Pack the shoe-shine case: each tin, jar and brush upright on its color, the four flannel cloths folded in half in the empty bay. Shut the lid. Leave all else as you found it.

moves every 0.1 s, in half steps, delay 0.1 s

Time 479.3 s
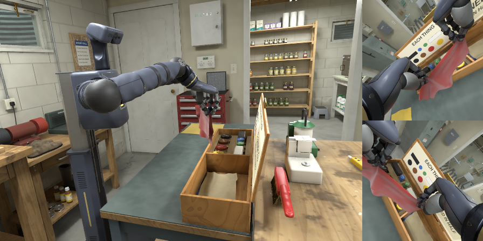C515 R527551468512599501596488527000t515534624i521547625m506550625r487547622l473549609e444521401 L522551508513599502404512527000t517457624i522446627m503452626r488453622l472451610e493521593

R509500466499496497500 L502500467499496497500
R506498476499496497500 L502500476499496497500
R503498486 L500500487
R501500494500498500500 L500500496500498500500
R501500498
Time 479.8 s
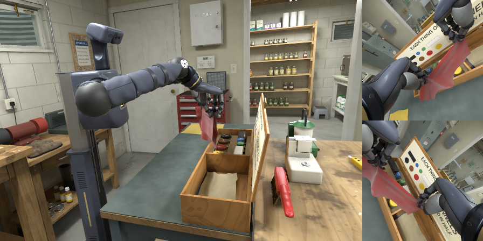C515 R529551461514599502594486530000t515534624i521547625m506550625r487547622l473549609e441522399 L523551501514599502404514523000t517457624i522446627m503452626r488453622l472451610e493520586

hold
hold
hold
hold
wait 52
B500500495
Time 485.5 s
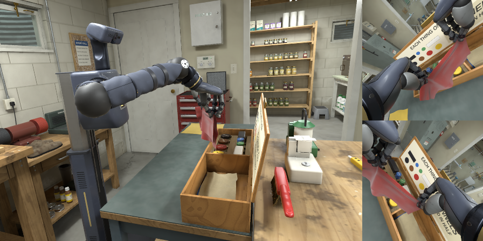C515 R529551461514599502594486530000t515534624i521547625m506550625r487547622l473549609e441522399 L523551501514599502404513523000t517457624i522446627m503452626r488453622l472451610e493520586

B500500484
B500500468
R497500494 L497498496 B500500453
L497498494 B500500441
B500500434
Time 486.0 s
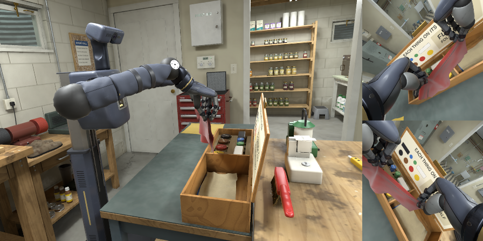C515 R518551443514599500598487517000t515534624i521547625m506550625r487547622l473549609e422522394 L517551483514599500408513536000t516457624i522446627m503452626r488453622l472451610e499520571

R496500498 B500500431
L499500502 B500500433
B500500437
B500500446
B500500458
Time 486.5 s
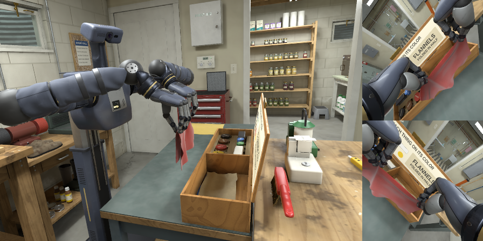C515 R494551417513599497599486495000t515534624i521547625m506550625r487547622l473549609e392522391 L502551456514599497418513556000t516457624i522446627m503452626r488453622l472451610e505520548

R504500502 L503500504 B500500472
B500500488
R504498505 L505500507
hold
hold
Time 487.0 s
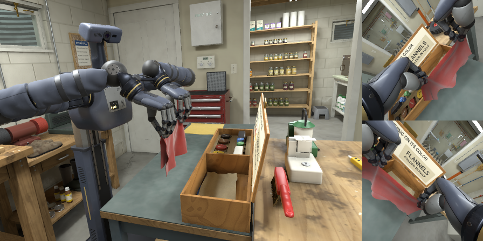C515 R486551410513599496598486488000t515534624i521547625m506550625r487547622l473549609e380522392 L497551449514599496422513561000t516457624i522446627m503452626r488453622l472451610e506520538

L498498499
hold
hold
hold
hold
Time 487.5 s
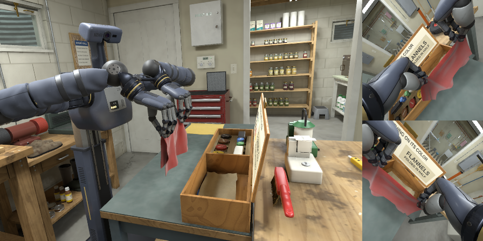C515 R486551410513599496598486488000t515534624i521547625m506550625r487547622l473549609e380522392 L497551449514599496422513561000t516457624i522446627m503452626r488453622l472451610e506520539

hold
R500500500
hold
hold
hold
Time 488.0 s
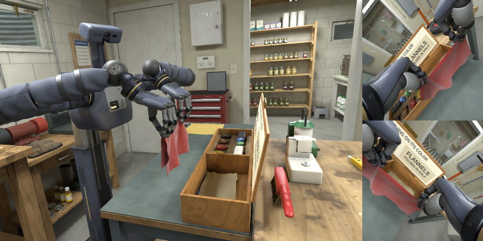C515 R486551410513599496598486488000t515534624i521547625m506550625r487547622l473549609e380522392 L497551449514599496422513561000t516457624i522446627m503452626r488453622l472451610e506520539

hold
hold
hold
hold
hold
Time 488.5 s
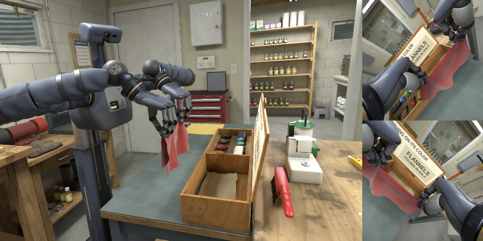C515 R486551410513599496598486488000t515534624i521547625m506550625r487547622l473549609e380522392 L497551449514599496422513561000t516457624i522446627m503452626r488453622l472451610e506520539

hold
hold
hold
hold
hold
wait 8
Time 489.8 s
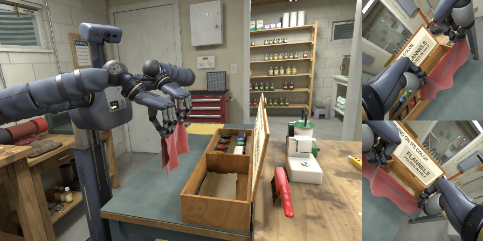C515 R486551410513599496598486488000t515534624i521547625m506550625r487547622l473549609e380522392 L497551449514599496422513561000t516457624i522446627m503452626r488453622l472451610e506520539

hold
hold
hold
hold
hold
hold
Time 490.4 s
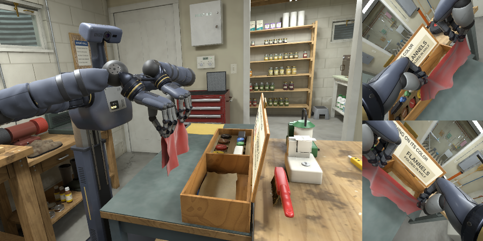C515 R486551410513599496598486488000t515534624i521547625m506550625r487547622l473549609e380522392 L497551449514599496422513561000t516457624i522446627m503452626r488453622l472451610e506520539

hold
hold
hold
hold
hold
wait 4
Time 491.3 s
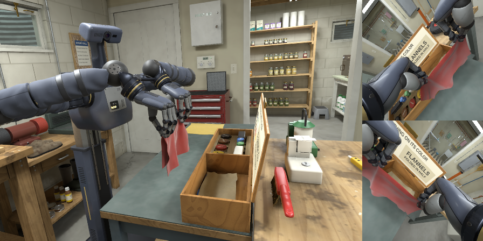C515 R486551410513599496598486488000t515534624i521547625m506550625r487547622l473549609e380522392 L497551449514599496422513561000t516457624i522446627m503452626r488453622l472451610e506520539

hold
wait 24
R503500499 L503500499
R505500498 L505500498
R511500497 L511500497
R515500497 L515500497
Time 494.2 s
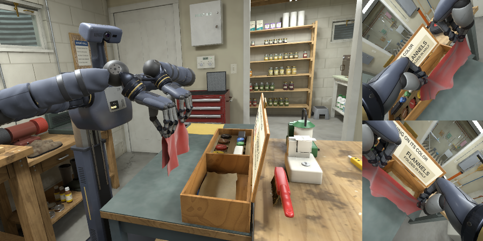C515 R487551410513599496598486488000t515534624i521547625m506550625r487547622l473549609e382522391 L498551448514599496422513561000t516457624i522446627m503452626r488453622l472451610e506520539

R521500495499500497500 L520500497499500497500
R522500493 L522502496
R522502493 L523502494
R522502493499500497500 L523500494498500499500
R523500494 L523500494499500497500
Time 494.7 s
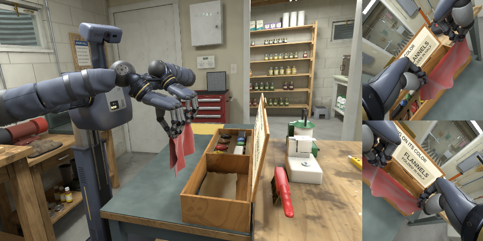C515 R493551408515599496598485488000t515534624i521547625m506550625r487547622l473549609e386522391 L504551447515599495422515561000t516457624i522446627m503452626r488453622l472451610e507521540

R523500494498500499500 L523500494
R523502494498500499500 L522500493
R523504492499500497500 L523502494498500499500
R523504492499500497500 L522504493497500496500
R522504493499500497500 L522506493
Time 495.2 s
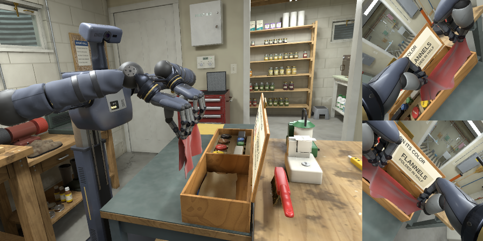C515 R500552406516599495598483488000t515534624i521547625m506550625r487547622l473549609e392523392 L511552445517598494422517561000t516457624i522446627m503452626r488453622l472451610e507522540

R522506493499500497500 L522506493
R522508493499500497500 L522506493
R522508493 L522508493499500497500
R520508493499500497500 L522510493
R519510494497500496500 L521510495499500497500e502500505
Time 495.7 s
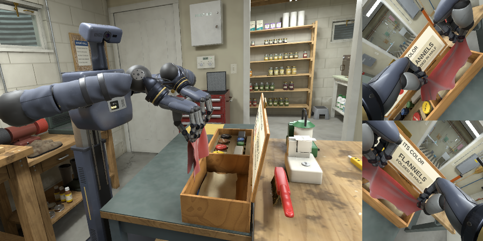C515 R506554405518598495598482489000t515534624i521547625m506550625r487547622l473549609e395523392 L516554443518598494423518561000t516457624i522446627m503452626r488453622l472451610e507523540

R519512494 L519510494499500497500
R514514494 L515514497
R509518496 L508520498498500499500
R503522499 L503524499
R497524501 L497524501
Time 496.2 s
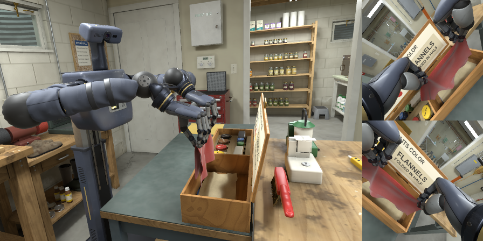C515 R510559403519598493597480489000t515534624i521547625m506550625r487547622l473549609e398525392 L520559442519598493423520561000t516457624i522446627m503452626r488453622l472451610e507525540

R494522503 L494522503
R492522502 L493522505
R492524502 L494522503
R491522504e488500496 L492522502
R489522503 L489522503
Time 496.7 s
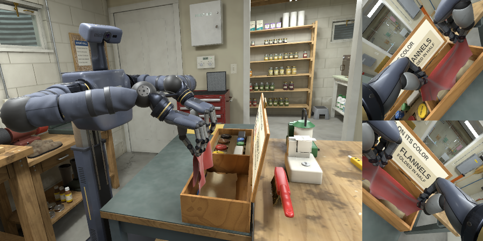C515 R508565404519598494597480489000t515534624i521547625m506550625r487547622l473549609e397527392 L519565442520598493423520561000t516457624i522446627m503452626r488453622l472451610e507528540

R489520503 L488522505
R489522503 L491522504
R492522502 L494522503
R497524501 L499522502
R505522498 L504522500
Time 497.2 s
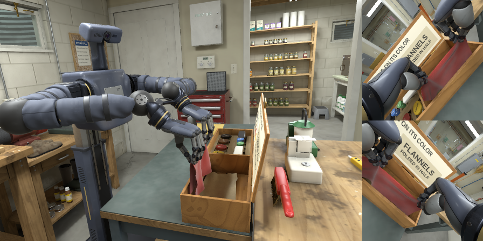C515 R505572405519598494597480489000t515534624i521547625m506550625r487547622l473549609e394529392 L517571443520598493423520561000t516457624i522446627m503452626r488453622l472451610e507533541

R512518495 L511520497e500500500
R516516495 L516516495e499498497
R516512495 L516512495e498508499
R514510496 L513510498e498510499
R508508498 L510508498e500504500
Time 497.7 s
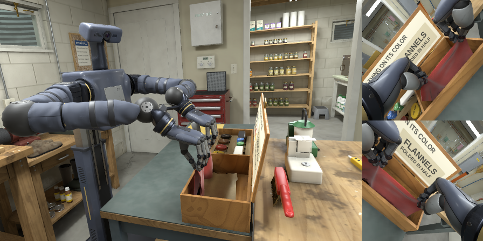C515 R509576403519598494597480489000t515534624i521547625m506550625r487547622l473549609e398530392 L520576442519598493423520561000t516457624i522446627m503452626r488453622l472451610e507534540

R505506498 L507504499
L503500499
hold
hold
hold
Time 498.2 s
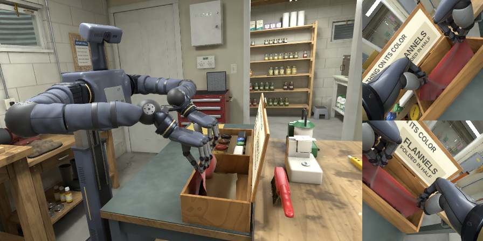C515 R510576403519598493597480489000t515534624i521547625m506550625r487547622l473549609e398531392 L521576441520598493423520561000t516457624i522446627m503452626r488453622l472451610e507534540

hold
hold
L501500503
hold
hold
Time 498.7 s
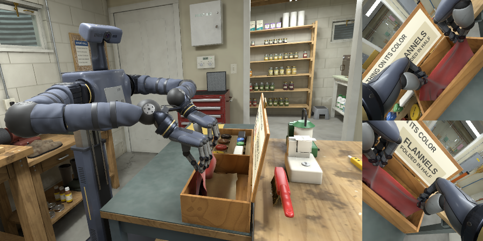C515 R510577403519598494597480489000t515534624i521547625m506550625r487547622l473549609e398531392 L521576442520598493423520561000t516457624i522446627m503452626r488453622l472451610e507534540

hold
hold
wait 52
R497500501 L497500501
R495500502 L495500502
R492500502 L489502503
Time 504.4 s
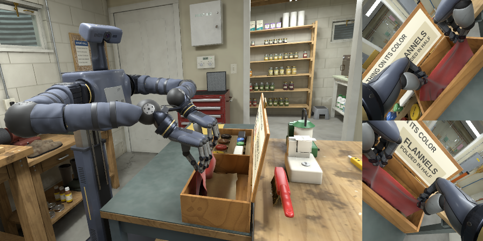C515 R510577403519598494597480489000t515534624i521547625m506550625r487547622l473549609e398531392 L521577442520598493423520561000t516457624i522446627m503452626r488453622l472451610e507534540

R487502502499500497500 L486502504
R485504503 L486502506
R484504505 L483504507
R486506504 L486508506501500498500
R490512502 L492512502
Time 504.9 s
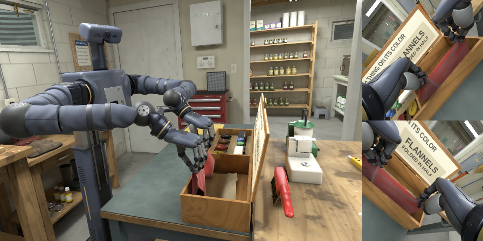C515 R506577404520598493597479489000t515534624i521547625m506550626r487547622l473549609e395531392 L517578443520598493423520561000t516457624i522446627m503452626r488453622l472451610e507535541

R498516499 L497516501
R504518497 L504518500
R508518498 L510518498
R511516497 L513514498
R514512496 L515512497
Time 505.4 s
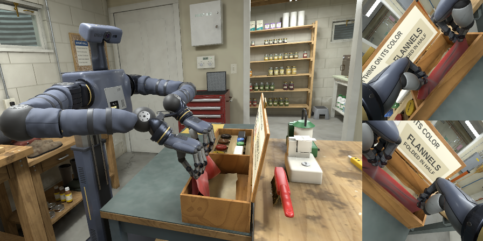C515 R507582404520598493597479489000t515534624i521547625m506550626r487547622l473549609e395533392 L518582443520598493423520561000t516457624i522446627m503452626r488453622l472451610e506538541

R516510495 L516512495
R514512494 L516512495
R514512494 L515512497
R514512496 L514512496
R514512494 L514512496
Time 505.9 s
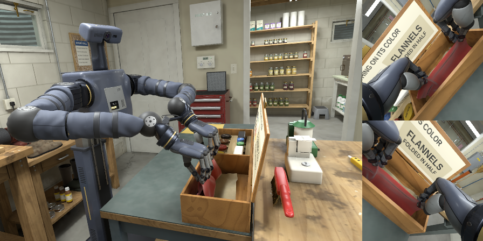C515 R511585403520598493597479489000t515534624i521547625m506550626r487547622l473549609e399534393 L522585441520598493423520561000t516457624i522446627m503452626r488453622l472451610e506539540

R514512494 L514512496
R514512494 L515512497e499498497
R514512496 L515512497
R514512496 L514510496500500500500
R514512496 L514512496
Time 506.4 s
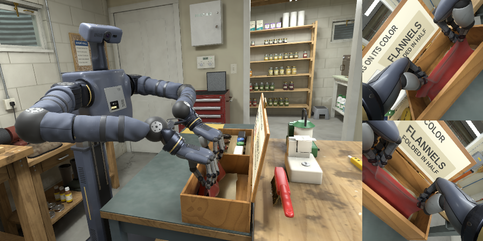C515 R515589401520598493597479489000t515534624i521547625m506550626r487547622l473549609e403536394 L526589440520598494423520561000t516457624i522446627m503452626r488453622l472451610e505541539

R514512496 L514512496
R514514496 L514514496
R514514496 L513514498
R512510495 L513512498
R509508496 L510508498
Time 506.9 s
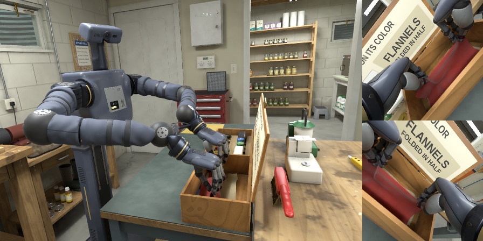C515 R519593400520598493597479489000t515534624i521547625m506550626r487547622l473549609e407538395 L530593439520598494423520561000t516457624i522446627m503452626r488453622l472451610e504542538

R505506498 L505506498
R504504497 L505504498
L503502499
hold
R500500500
hold
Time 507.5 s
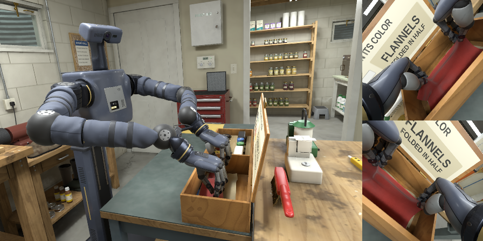C515 R520594399520598493597479489000t515534624i521547625m506550626r487547622l473549609e408538395 L531594438520598494423520561000t516457624i522446627m503452626r488453622l472451610e504543537

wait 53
R500500500 L502500501
R503502499 L504502500
R505506498 L505506498
R508508498 L507508499
R509510496 L510510498
R511510497 L511510497
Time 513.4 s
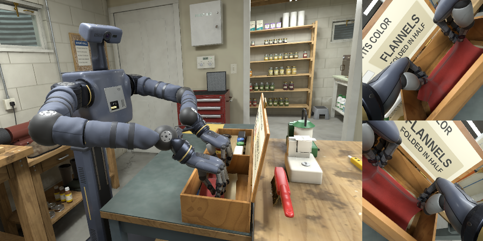C515 R521595399520598493597479489000t515534624i521547625m506550626r487547622l473549609e409539396 L532595438520598494423520561000t516457624i522446627m503452626r488453622l472451610e503544537

R511512497 L511510497
R511512497 L510512498
R511512497502500501500 L510512498
R510512498 L510512498
R508512498 L511512497
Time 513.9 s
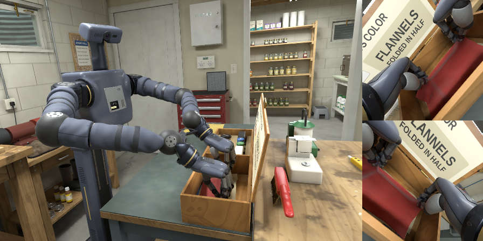C515 R525599398520598494597480489000t515534624i521547625m506550626r487547622l473549609e413540398 L535599437520598494423520561000t516457624i522446627m503452626r488453622l472451610e502546535

R508512498 L511512497
R509514496 L508512498
R508514498 L507514499
R506512497 L507512499
R505510498 L505510498
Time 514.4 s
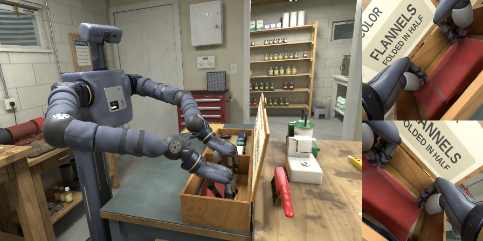C515 R527602397520598494597480489000t515534624i521547625m506550626r487547622l473549609e416542399 L538602436520598494423520561000t516457624i522446627m503452626r488453622l472451610e501547534

R503508499 L504508500
R503504499 L503504499
hold
L500500500
hold
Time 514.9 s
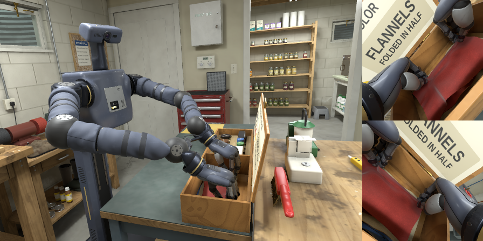C515 R528604397520598494597480489000t515534624i521547625m506550626r487547622l473549609e417543399 L539604436520598494423520561000t516457624i522446627m503452626r488453622l472451610e500548533

hold
Rt504532486i498484492m499491495r500502500l500501501 Lt503470484i497521491m501509495r500498500l500499500
Rt502518494i499500499m499501498r500507500l499507501 Lt501486493i498509496m501499498r500492500l499495500
Rt500501499i500511501m499511500r499514500l499513501 Lt499506499i499493499m500488499r500486500l500486500
R498502499t500494500i500515501m500511500r500512500l500515500 Lt499514500i500489499m501486500r500485500l500484500
Rt500491501i501517501m500513500r501508499 Lt499516501i500486500m501486500
Ri500509500m500507500r501507500l501506499 Lt500512501i500493499r500494500
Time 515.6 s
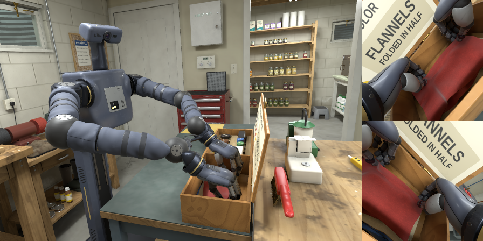C515 R528604397520598494597480489011t515534623i521559626m504560625r487559622l472563610e417543399 L539604436520598494423520561010t515464624i521439626m503441625r488439622l472436610e500548533

Rt500497500 Lt500504500i500499499m501497500
Ri500499499 Lt500499500i500503499r500499500l501499500
Ri500499500m500499500r500501500 Lt500499500
L500502500
hold
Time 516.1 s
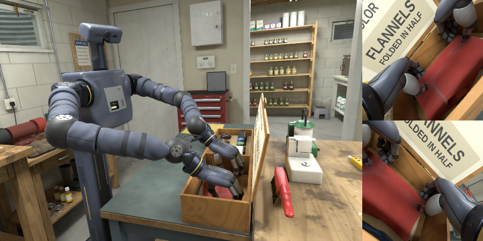C515 R528604397520598494597480489021t515529624i521565625m504564625r488565621l473567609e417543399 L539604436520598494423520561020t515471624i521436625m504436625r487435622l473433610e500548533

R500502500497500501500t500500501 L499502502499500502500
L499502502
R499502502
L500502500
R498502499 L498502499
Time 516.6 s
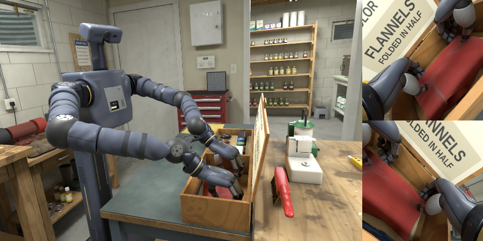C515 R528605397519598493597480489020t515529625i521565626m504564625r488565621l473567609e417543399 L539605436519598493423520561020t515471624i521436625m504436625r487435622l473433610e500548534

hold
hold
R499500502 Li500499500r500503500l500503500
Lt501495499i500501500m500501500r500505500l500505500
Lt501492498i499503499m500502499
Lt501492498
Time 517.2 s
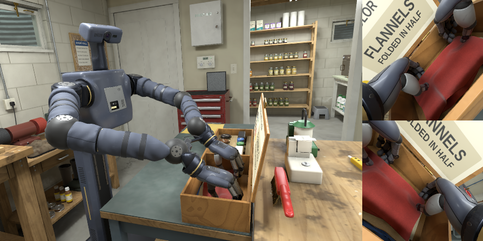C515 R527605397520598493597480489020t515529625i521565626m504564625r488565621l473567609e417543399 L539605436519598493423520561016t516467623i521437625m504436625r487439622l473437610e500549534

Lt499504501i500499500m500499500r500496500l500496500
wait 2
Lt500502501i500499501
hold
R500498500 L500498500
R502494501 L500496500
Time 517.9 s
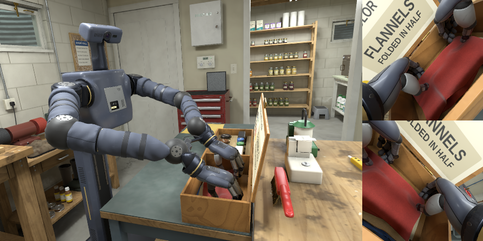C515 R527605397520598493597480489020t515529625i521565626m504564625r488565621l473567609e417543399 L539605436519598493423520561020t515471625i521435626m504436625r487435622l473433610e500549534

R503488499 L502490501
R503484499 L502484501e504484500
R503482499 L503480499
R502478501 L503478499
R502476501 L501478498
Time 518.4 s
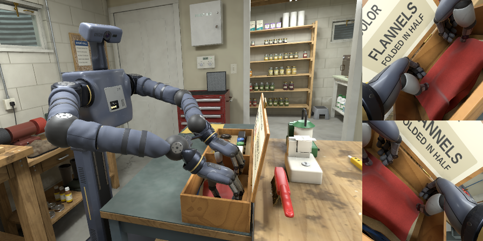C515 R528601397519598493597480489020t515529625i521565626m504564625r488565621l473567609e417541399 L539601436519598493423520561020t515470625i521435626m504436625r487435622l473433610e501545534

R503474499 L503474499
R503474499502500501500 L503474499502500501500
R503476499 L504476500
R504476497 L503476499
R503476499 L503474499
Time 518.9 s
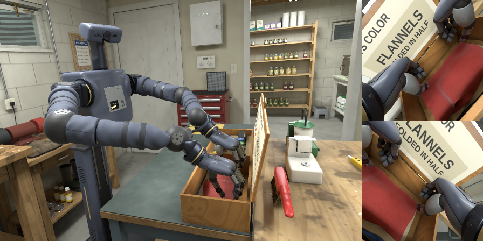C515 R529594397519598494597480489020t515529625i521564626m504564625r488565621l473567609e417538399 L540594435519598494423519561020t515470625i521435626m504436625r487435622l473433610e502542533

R503474499 L503474499
R504474500 L504476502
R504474500 L503476499
R504476502501500503500 L503476499
R503478499 L503478499501500503500
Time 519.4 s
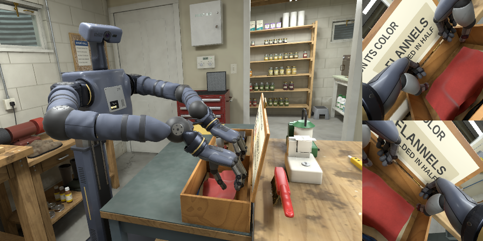C515 R530587396519598494597480489020t515529625i521564626m504564625r488565621l473567609e418535399 L541588435519598494423519561020t515470625i521435626m504436625r487435622l473433610e502539533

R501480498 L503482499
R501486498 L502486501
R500490500 L500488500
hold
hold
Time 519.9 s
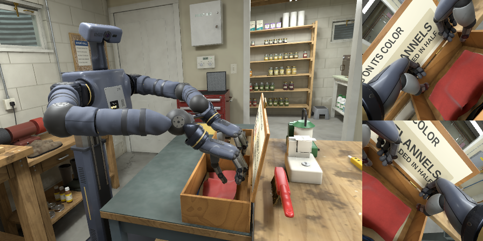C515 R530583396518598494598481489020t515529625i521564626m504564625r488565621l473567609e418534399 L541583435518598494423518561020t515470625i521436626m504436625r487435622l473433610e502537533

R500500500
hold
Rt500499500i500501500m500502500r500501500l500501500 Lt500501500i500499500m500499501r500499500l500499500
R495498502t500491500i500509500m500510500r500510500l500510500 L495496502t500510500i500491500m500491501r500490500l500491500
R488494505t500482500i500518500m500515500r500518500l500516500 L488492505t500518500i500482500m500482500r500486500l500485500
R477486508t500478500i500522500m500518501r500517501l500519500e480486491 L479486509t500523500i500478500m500483500r500480500l499481500e510490512
R467480512m500516500r500514500l501513500 L468482513m500484500r500484500l501486499e511486517
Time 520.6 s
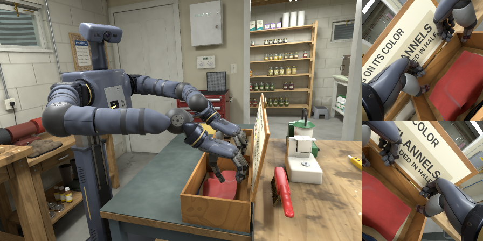C515 R529583396518598494598481489037t515521625i521573626m504573625r488574622l472576609e417534398 L540583435518598494423518561037t515479625i521427626m504427626r487427622l472425610e503537534

R458476519501500503500r500509500 L460478519m500491500e514486521
R455478528 L458476527501500503500l501496499
R462480541l500502499 L469478540501502503500l500498500
R472486553501502503500 L483486552501504503500l499499500
R483492561501508503500 L497492560503506504500l499500500
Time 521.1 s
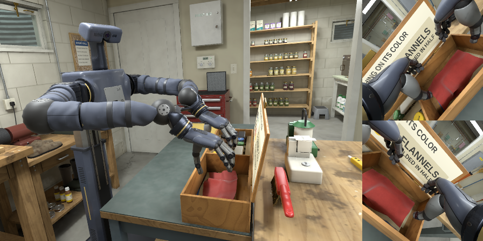C515 R518577404517598494598482488068t515505625i521588626m504589625r488589622l473589609e407529394 L530577443517598494423517562069t515496625i521412626m504411626r487411622l473410609e509534544

R490496565503512504500 L505498562503510504500l500499500
R496498566503510504500 L510500562503510504500e520498568
R497500564501508503500 L513500561503510504500e517496566
R497500564501508503500 L514500559503508504500e513496564
R499500565501508503500 L514502559501506503500e511496565
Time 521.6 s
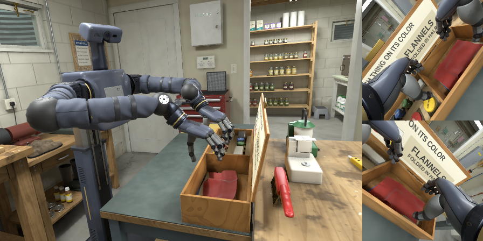C515 R515576422514599494597485479069t515505625i521588626m504589625r488589622l473591608e412529396 L532576460514599494428514568069t515496625i521412626m504411626r487411622l473409609e514533562

R499500565501508503500 L514500559501508503500
R499500565501508503500 L514500559503508504500
R497500564503508504500 L514500559501508503500
R497502564503510504500 L512502558501508503500
R497502564502510501500 L514502559501506503500
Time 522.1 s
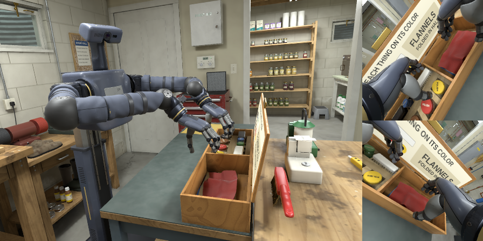C515 R515576438511599494595488472069t515505625i521588626m504589625r488589622l473591608e421530399 L535576475512599494432512573069t515496625i521412626m504411626r487411622l473409609e515533577

R499500565502508501500 L514500559501506503500
R497500564501508503500 L514500559503508504500
R498500563501508503500 L514500559503508504500e490488556
R498500563501508503500 L514500559501508503500
R497502564501508503500 L512500558502508501500
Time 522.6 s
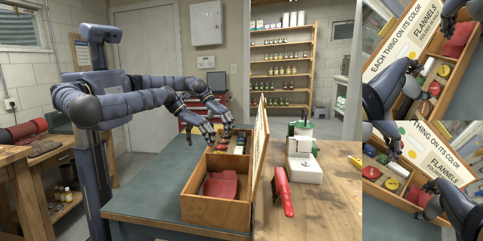C515 R514577458509599495592490463069t515505625i521588626m504589625r488589622l473591608e435530408 L539577493509599495438509578069t515496625i521412626m504411626r487411622l473409609e512532597

R499502565501508503500 L512502558501508503500
R499500565501508503500 L514500559501506503500
R497500564501508503500 L514500559501506503500
R497500564501508503500 L512500558501508503500
R497500564501508503500 L514500559503508504500
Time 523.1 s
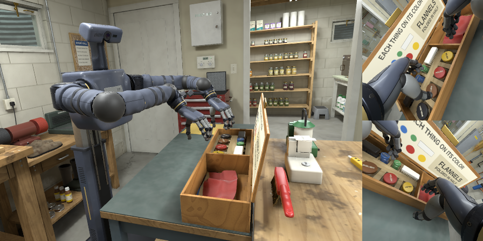C515 R514577476506600495589492455069t515505625i521588626m504589625r488589622l473591608e448530420 L543577509506600495443508582069t515496625i521412626m504411626r487411622l473409609e507532612

R497500564502508501500 L514500559503508504500
R498500558502508501500 L512502554502506501500
R499502549501506503500 L509502546502504501500
R499502536501504503500 L507500533501504503500
R498500524500504500500 L507500522
